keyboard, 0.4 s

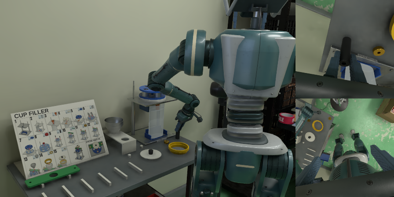R 454 32 1342, 0 100 0, 98 0 -19, 110. L 200 637 1602, -30 91 28, -67 0 -75, 22. Base. Camera 705, 1 27 96, 100 -3 0

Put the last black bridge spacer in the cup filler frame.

L> d10 r41 s10 x6
